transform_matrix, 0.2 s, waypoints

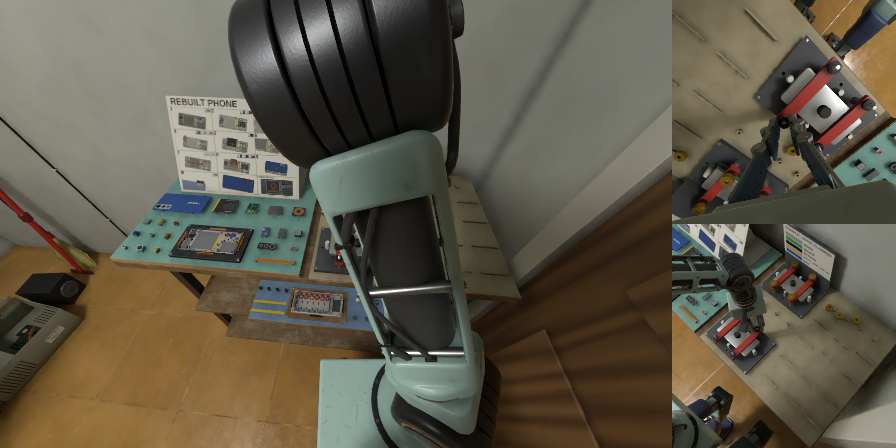R 439 25 75, 0 0 -100, -78 62 0, 18. Base. Head 0 49. Camera -2 135 559, 66 0 -75, 0 -100 0
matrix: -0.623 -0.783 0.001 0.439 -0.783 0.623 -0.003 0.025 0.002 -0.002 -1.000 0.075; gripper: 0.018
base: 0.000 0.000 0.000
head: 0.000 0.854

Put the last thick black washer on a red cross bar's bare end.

matrix: -0.630 -0.777 0.002 0.439 -0.777 0.630 -0.004 0.025 0.002 -0.004 -1.000 0.070; gripper: 0.010
base: 0.000 -0.001 0.001
head: 0.000 0.851
